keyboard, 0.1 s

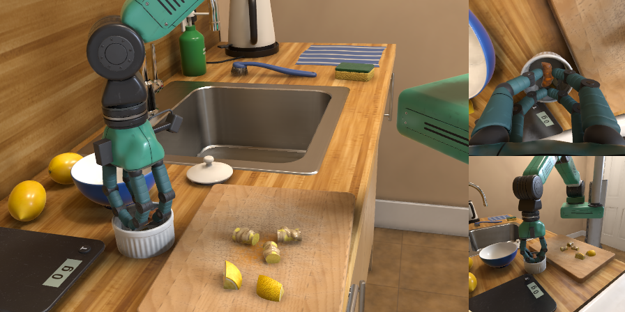R -162 410 709, 0 100 1, 72 0 -69, 13, tips 18 -14 146, 18 16 146, -18 7 144, -18 -7 144. Camera 459, -2 41 91, 100 6 0

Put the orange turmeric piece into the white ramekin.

> x13
